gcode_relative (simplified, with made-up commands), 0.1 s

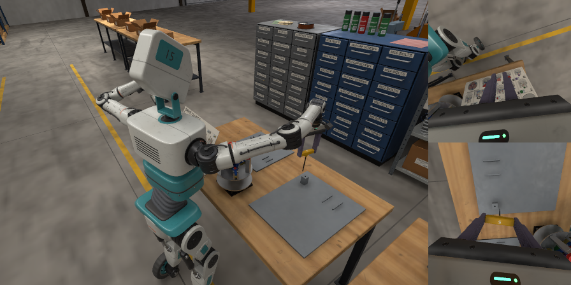R 583 -403 1010, -1 1 -100, -89 45 2, 79. L 263 375 1082, 0 0 -100, 40 92 0, 19. Base. Camera -476 -783 1789, 59 58 -56, 68 -74 -5

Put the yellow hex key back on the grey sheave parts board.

T1 G91 G1 X4.2 Y-3.9 Z-6.0 A0.1 B0.0 C2.4 S68.3
